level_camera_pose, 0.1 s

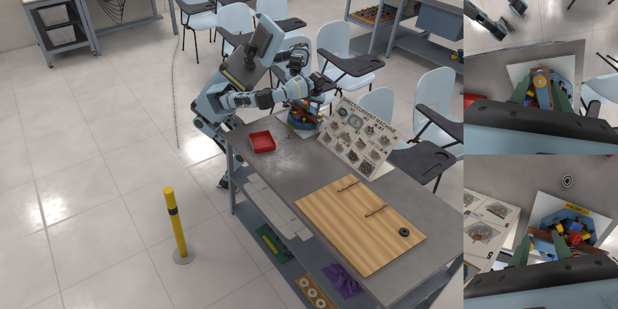R 424 1229 1708, -1 100 0, -89 -1 45, 44. L 339 1230 1935, 0 100 0, 99 0 16, 44. Base. Camera 1395, -3 67 74, 100 4 0
R606807677499600500411499545044 L585807734500600500599500516044 B500500500

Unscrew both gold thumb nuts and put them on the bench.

R614802679499600500417500555044
